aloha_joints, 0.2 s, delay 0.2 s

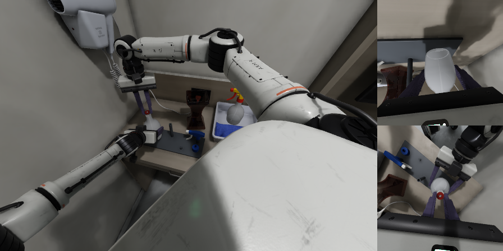R joints 99 36 -100 69 -81 88 -115, 576 -264 191, 0 0 -100, 54 84 0, 23. L joints 70 -11 -104 54 36 -21 51, 576 -267 68, 51 -66 -56, 79 61 0, 89. Torso joints 356. Base. Head -47 46. Camera 124 -59 566, 47 -51 -72, -74 -68 0
[1.225, -0.200, -1.820, 0.946, 0.635, -0.374, 0.895, 0.70, 1.728, 0.624, -1.754, 1.196, -1.422, 1.532, -2.012, 0.18, 0.356, 0.000, 0.000, 0.000, -0.829, 0.804]

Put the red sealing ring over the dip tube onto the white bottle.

[1.226, -0.203, -1.824, 0.941, 0.643, -0.372, 0.891, 0.62, 1.721, 0.623, -1.755, 1.194, -1.425, 1.526, -2.014, 0.34, 0.356, 0.000, 0.000, 0.000, -0.827, 0.803]
